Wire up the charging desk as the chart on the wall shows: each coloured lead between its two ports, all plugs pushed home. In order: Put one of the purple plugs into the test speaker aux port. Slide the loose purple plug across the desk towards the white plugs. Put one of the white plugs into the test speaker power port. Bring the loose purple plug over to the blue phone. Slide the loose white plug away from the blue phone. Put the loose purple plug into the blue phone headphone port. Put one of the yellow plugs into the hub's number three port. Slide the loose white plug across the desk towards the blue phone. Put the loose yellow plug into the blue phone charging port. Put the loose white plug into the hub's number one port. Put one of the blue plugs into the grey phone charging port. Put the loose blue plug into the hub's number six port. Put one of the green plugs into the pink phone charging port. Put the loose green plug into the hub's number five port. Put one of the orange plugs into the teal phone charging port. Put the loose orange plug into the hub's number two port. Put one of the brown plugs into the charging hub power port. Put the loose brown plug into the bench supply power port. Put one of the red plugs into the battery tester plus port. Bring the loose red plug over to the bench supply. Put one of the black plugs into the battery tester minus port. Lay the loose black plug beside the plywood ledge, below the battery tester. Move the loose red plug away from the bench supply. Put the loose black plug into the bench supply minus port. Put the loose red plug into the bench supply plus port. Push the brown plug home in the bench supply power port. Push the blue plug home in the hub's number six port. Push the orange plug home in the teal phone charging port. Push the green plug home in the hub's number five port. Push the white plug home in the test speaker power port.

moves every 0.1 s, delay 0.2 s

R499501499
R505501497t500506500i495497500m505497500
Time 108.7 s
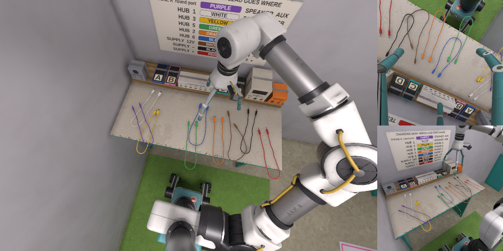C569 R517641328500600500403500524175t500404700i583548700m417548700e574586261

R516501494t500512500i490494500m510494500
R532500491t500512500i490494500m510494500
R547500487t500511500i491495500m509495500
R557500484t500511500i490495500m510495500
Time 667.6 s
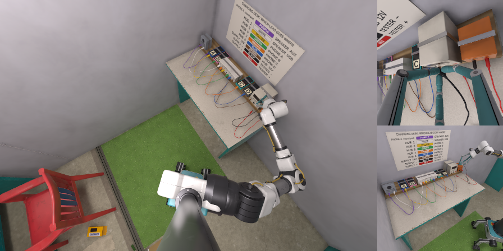C569 R623743393512578562484563424006t500493698i510504699m490504699e616708259

hold
hold
Ri495499499
hold
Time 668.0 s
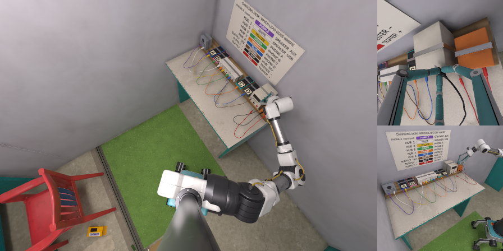C569 R627744394513580559482561423006t500493698i510504699m490504699e616707262

Rt500501500i498499500m502499500
Rt500497501i502502501m498501501
hold
Rm498501501
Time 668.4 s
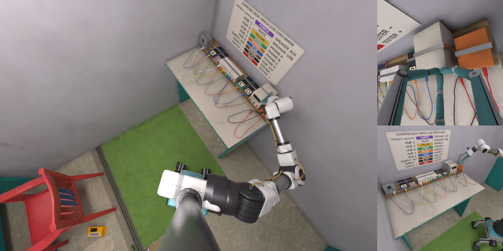C569 R627744394513579559482561423001t500493699i506503699m494503698e616707262

Rm499501501
R498501499t500497500i503501500m497502500
R490502494500502499500t500492500i507504500m493504500
R480505488501504499500
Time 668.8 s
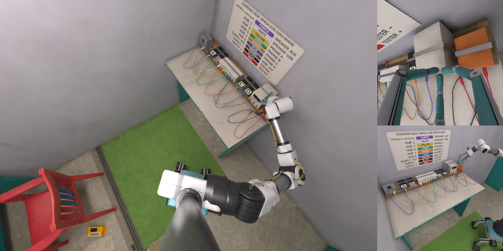C569 R627744394513579559482561423007t500490699i509505699m491505699e616707262

R469508481504509497500
R462511477507514496500
R458515475509518495500
R459519475509520494500
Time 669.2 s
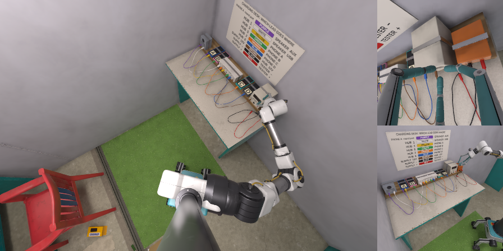C569 R619746389520577560477564427022t500483699i515509699m485509699e614711258

R462525476510521494500
R467530478510521494500e465540485
R470535478510521494500e462540486
R473537480510520494500e461537488
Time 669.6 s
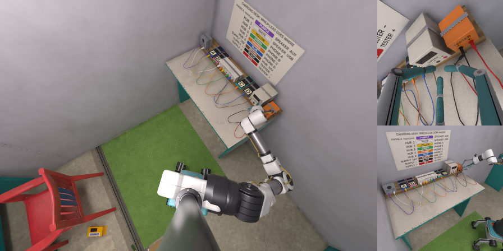C569 R608753382539568561466573441022t500483699i515509699m485509699e605724253

R477535482508517495500
R482529485506513496500
R488519489
R494511494
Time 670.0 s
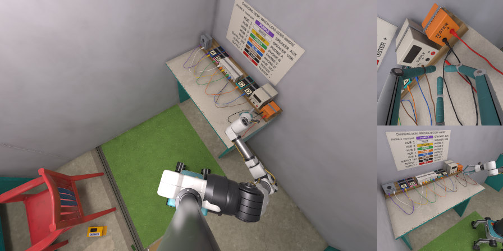C569 R602763375555560558459580456022t500483699i515509699m485509699e592735251

hold
hold
hold
hold
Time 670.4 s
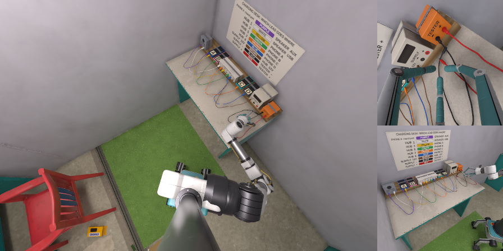C569 R601766374557559557459581458022t500483699i515509699m485509699e591737250

hold
hold
hold
R500499500
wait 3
R505504508
R513508518500500501500
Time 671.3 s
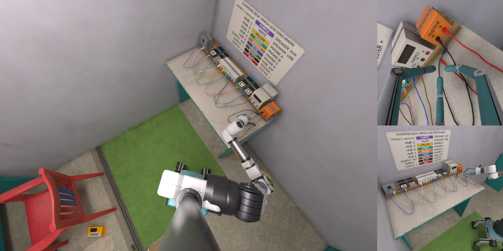C569 R602766374557559557459581458022t500483699i515509699m485509699e591736250

R524513531499500502500
R531518538498500502500
R531527535
R526536527
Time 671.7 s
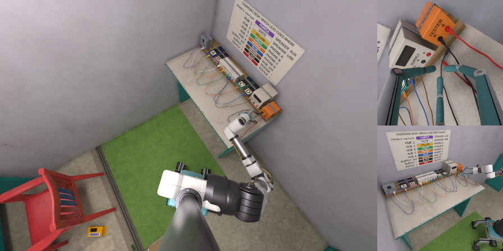C569 R608769382556560556458580457022t500483699i515509699m485509699e591735256

R516539515
R508536506
R503526501
R500516499t500502500i498499500m502499500
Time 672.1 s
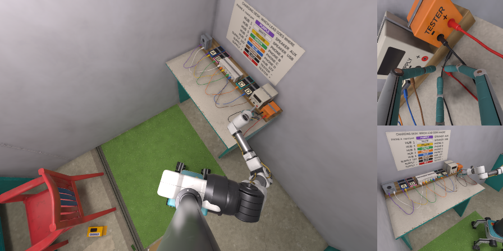C569 R615781389556561556457579456022t500483699i515509699m485509699e590735260

R499508499t500504500i496498500m504498500
R498505499t500504500
R499505499t500504500i497499500m504499500
Rt500504500i497499500m504499500
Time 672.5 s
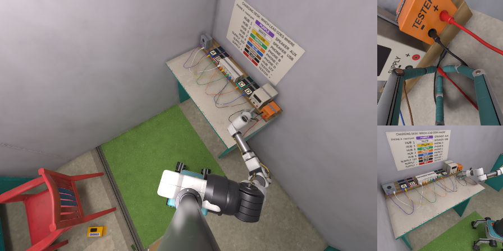C569 R616785390556561556457579456014t500486699i512506699m488505699e589735260

R499504499t500502499i496500499m504500499
Rt500502499i496500499m504500499
R499501499i496500499m504500499
R499498499t500501500
